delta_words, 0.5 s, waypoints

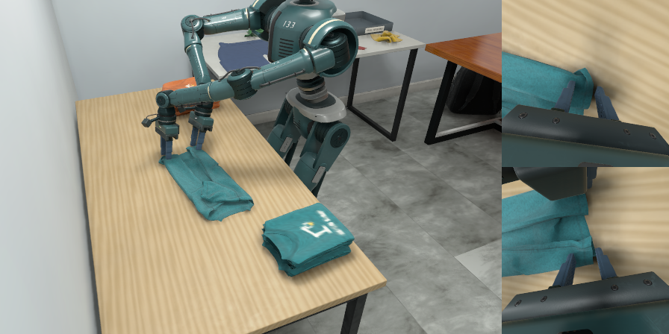R -215 811 1312, -24 93 -30, -57 12 82, 38. L -320 810 1247, -9 97 -22, -54 14 83, 38. Base. Camera 1619, 0 57 82, 100 0 0

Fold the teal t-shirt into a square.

R left 1 down 11 L down 11 open 1 B500500500
